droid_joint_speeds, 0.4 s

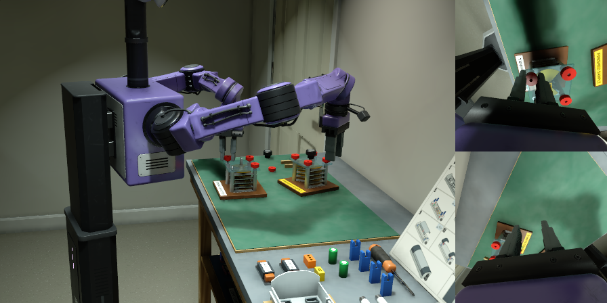R joints 123 49 61 88 -35 -106 -55, 549 -288 176, 0 0 -100, -85 -53 0, 42. L joints 96 19 93 117 -47 -112 11, 333 -24 119, 0 0 -100, 83 -56 0, 23. Torso joints 730. Base. Camera -423 -1548 673, 42 85 -30, 90 -44 2

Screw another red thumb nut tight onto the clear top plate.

[0.00, 0.00, -0.01, 0.01, -0.01, 0.02, -0.01, 0.55, -0.43, -0.05, 0.32, 0.01, 0.02, -0.53, -1.82, 0.86, 0.004, 0.000, 0.000, 0.000]
